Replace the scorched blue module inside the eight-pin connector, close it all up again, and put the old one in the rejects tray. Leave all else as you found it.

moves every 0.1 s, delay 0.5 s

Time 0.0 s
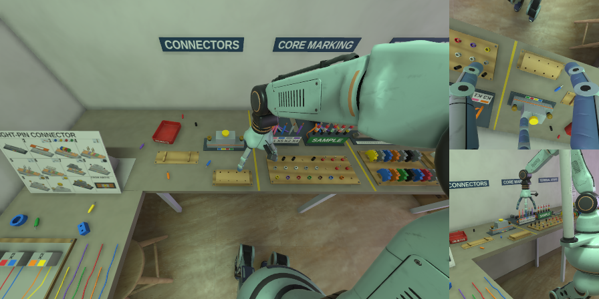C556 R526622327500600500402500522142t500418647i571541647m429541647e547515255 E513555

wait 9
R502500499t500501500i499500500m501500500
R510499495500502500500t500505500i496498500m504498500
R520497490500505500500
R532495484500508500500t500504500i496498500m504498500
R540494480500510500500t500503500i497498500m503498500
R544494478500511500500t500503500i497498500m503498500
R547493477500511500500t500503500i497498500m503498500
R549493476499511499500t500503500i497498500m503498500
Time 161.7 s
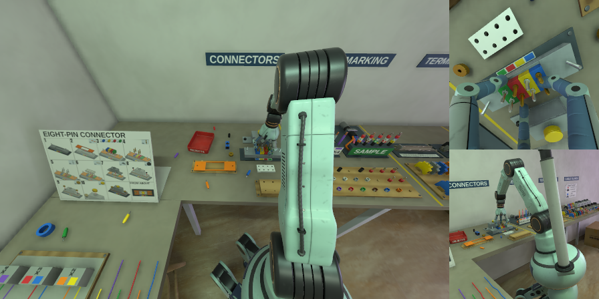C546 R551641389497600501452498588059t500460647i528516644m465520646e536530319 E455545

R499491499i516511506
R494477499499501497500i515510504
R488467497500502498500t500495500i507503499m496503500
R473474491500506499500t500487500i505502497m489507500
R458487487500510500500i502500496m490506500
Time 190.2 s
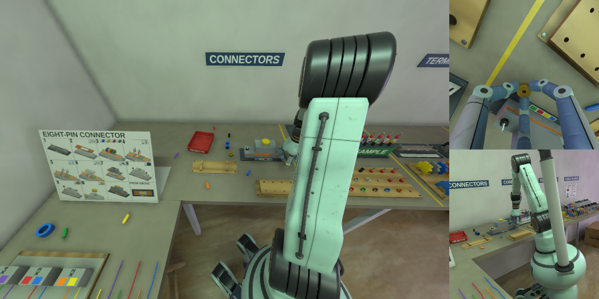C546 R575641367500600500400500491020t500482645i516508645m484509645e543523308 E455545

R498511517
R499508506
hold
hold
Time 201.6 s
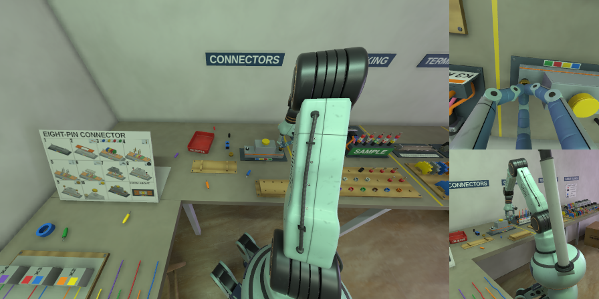C546 R573634388500600501415500552000t500494645i505503645m494502645e544529318 E455545

R501508500500557500500
R501508500500556500500t500522487
R501508500500557500500
R501508500500557500500
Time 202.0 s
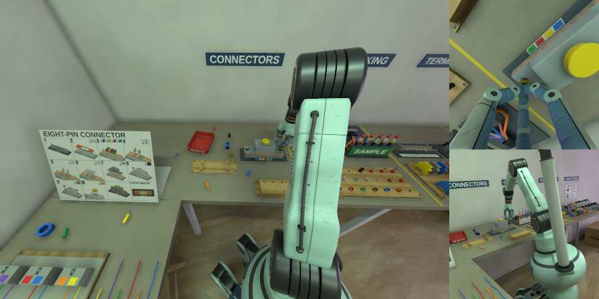C546 R573634388500600500481500598000t500493646i504503646m494502646e544530319 E455545

R501509501500557500500
R501509500500557500500
R501508500499557499500
R501508500499557499500
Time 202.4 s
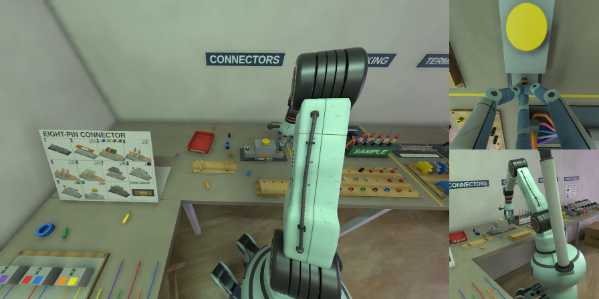C546 R573634388500600500559500580000t500494646i504503646m494502646e544530319 E455545

R501508500500557500500
R501508499500558500500
R501508499499557500500
R501508499499558500500
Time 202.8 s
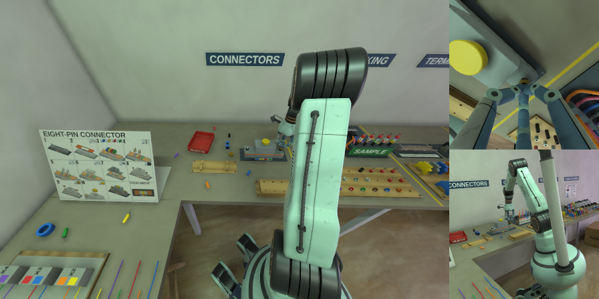C546 R573634389500600500600500500000t500494646i504503646m494502646e544530319 E455545

R501508499499557500500
R501508499499556500500
R501508499499553500500
R500508499499534500500
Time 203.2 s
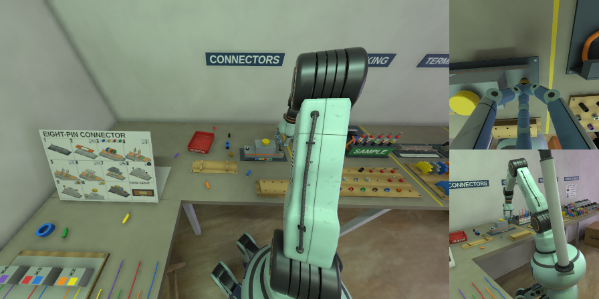C546 R573634389500600501567501426000t500494646i504503646m494502646e544530318 E455545

R500508499499513500500
hold
hold
R500502499499501500500
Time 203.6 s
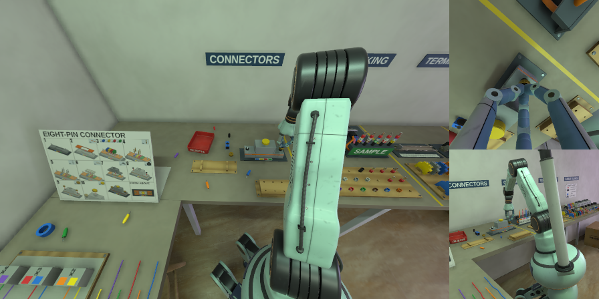C546 R573634389500600501501501400000t500494646i504503646m494502646e544530318 E455545

R500497499499497500500
R500496499500478500500
R500497500500457500500
R500499500500447500500
R500500500500445500500
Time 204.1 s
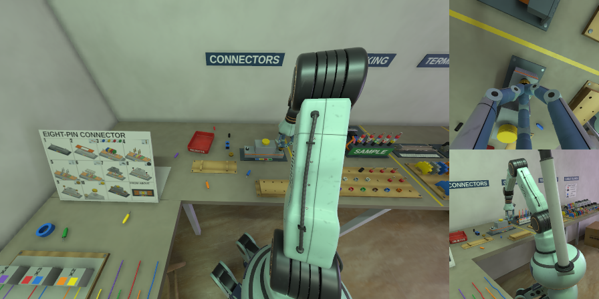C546 R573634389500600501482501402000t500494646i504503646m494502646e544530318 E455545

R500500500500444500500
R500500500500444500500
R500500500500445500500
R500500500499445501500t500515491i480488485m520489486
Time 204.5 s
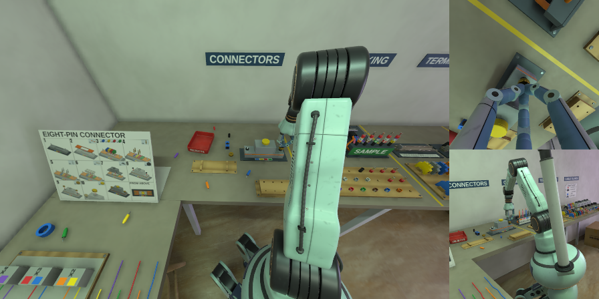C546 R573633388500600500524500403000t500494646i504503647m494503646e544529318 E455545

R500500500499445501500t500509495i488492492m512494493
R501500500500444500500t500502499i496497498m504498498
R500500500501444500500i496498498m503498498
R500500500500445500500t500503498i495498497
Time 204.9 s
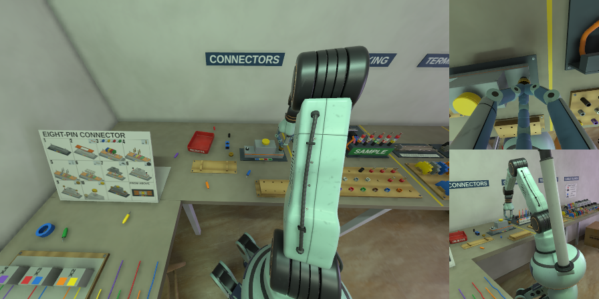C546 R573633388500600501588500453000t500494646i504503647m494503646e544529317 E455545

R500500500500445500500
R500500500500444500500
R500500500499445500500
R500500500499444500500
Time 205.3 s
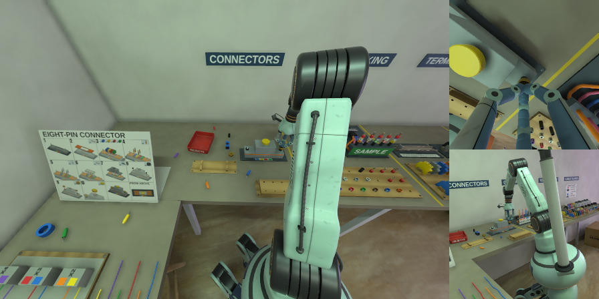C546 R573633388500600500597500524000t500493647i505504647m493503647e544529318 E455545

R500500500500445501500
R500500500500444501500
R500500500500444500500
R500500500500445500500
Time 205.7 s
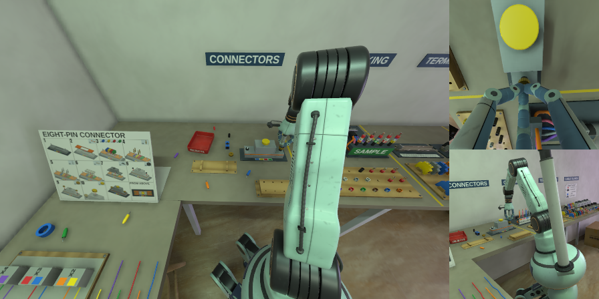C546 R573633388500600501548499587000t500492647i505504647m492503647e544529317 E455545

R500500500500445500500
R500500500500444500500
R500500500500444500500t500503498
R500500500500444500500
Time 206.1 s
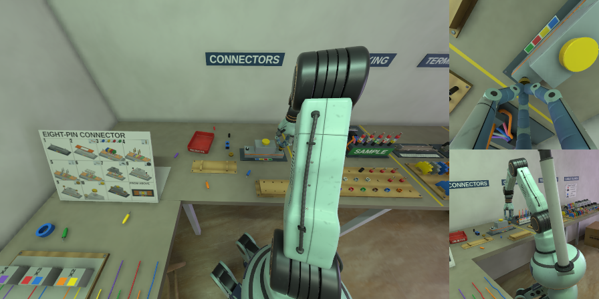C546 R573633388500600500458500591000t500492647i505504647m492503647e544529318 E455545

R500500500500445500500
R500500500500444500500
R500500500500445500500
R500501500500448500500
